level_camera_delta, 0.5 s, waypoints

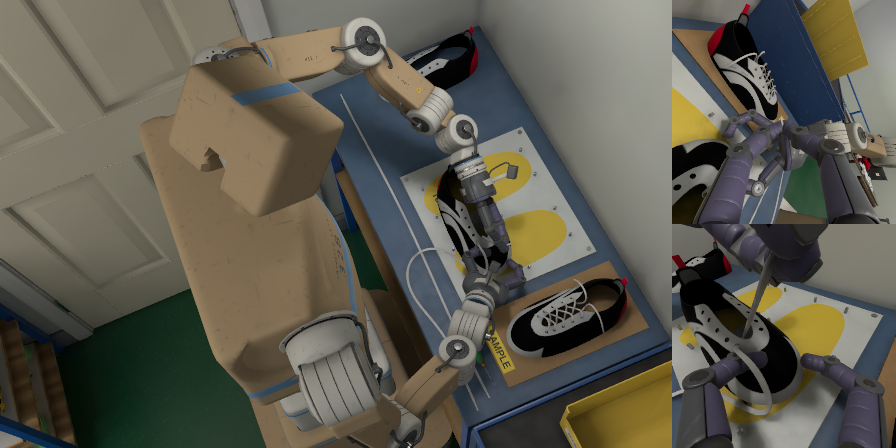R 144 1620 650, 34 46 82, 89 12 -44, 34, tips 0 -25 130, 0 25 131. L 143 1514 630, 34 40 -85, -32 -80 -50, 0, tips 0 5 147, 0 -6 148. Base. Camera 1660, -11 90 41, 99 12 0

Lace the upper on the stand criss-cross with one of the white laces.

R500502499500500500501t500499500i500500500 L528420439494505484501t500485493i500523487 B500500500
